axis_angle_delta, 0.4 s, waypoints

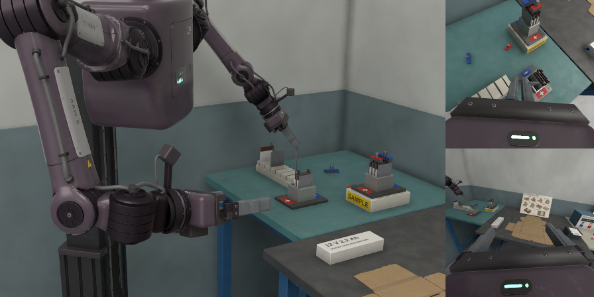R 342 -375 351, 61 78 -14, 79 -58 21, 110. L 327 588 172, 62 2 -78, 4 -100 0, 7. Base. Camera 532 -1297 732, -22 93 -29, 97 23 1

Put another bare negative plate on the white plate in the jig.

right position: 0.0 0.0 0.0; rotation: 0.95 0.31 -0.07 0.1
left position: 1.9 -2.3 -0.2; rotation: -0.01 0.00 -1.00 38.5; gripper: 0.0
base: 0.0 0.0 -0.1
